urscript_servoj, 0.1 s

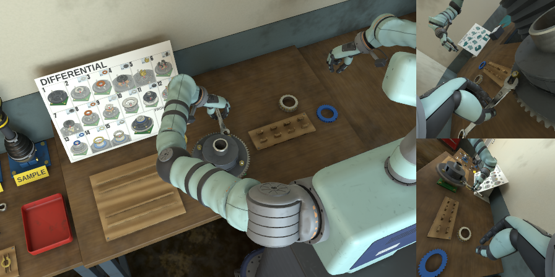R joints 52 73 -56 106 105 -55 0, 473 -230 203, 0 0 -100, 58 82 0, 0, tips 12 30 105, 13 48 106, 5 37 63. L joints 54 37 -52 60 130 -82 -58, 518 145 91, -1 -10 -100, 13 99 -10, 10, tips 13 -28 104, 17 -50 105, 3 -51 105. Torso joints 329. Base. Camera -171 445 1180, 49 -18 -85, -37 -93 -1
servoj([0.9141, 1.2656, -0.9692, 1.8568, 1.8286, -0.9615, 0.0005]) # right
rq_move(255) # right
set_thumb([0.012, 0.030, 0.105]) # right
set_index([0.013, 0.048, 0.106]) # right
set_middle([0.005, 0.037, 0.063]) # right
servoj([0.9467, 0.6492, -0.9113, 1.0419, 2.2682, -1.4321, -1.0166]) # left
rq_move(224) # left
set_thumb([0.013, -0.028, 0.104]) # left
set_index([0.017, -0.050, 0.105]) # left
set_middle([0.003, -0.051, 0.105]) # left
set_torso([0.329])
set_base([0.000, 0.000, 0.0000])

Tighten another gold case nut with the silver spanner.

set_thumb([0.013, 0.031, 0.104]) # right
set_index([0.013, 0.048, 0.105]) # right
servoj([0.9344, 0.6629, -0.9123, 1.0799, 2.2603, -1.4206, -1.0026]) # left
rq_move(255) # left
set_thumb([0.013, -0.035, 0.102]) # left
set_index([0.017, -0.045, 0.103]) # left
set_middle([0.003, -0.048, 0.104]) # left
set_base([0.000, 0.000, -0.0001])
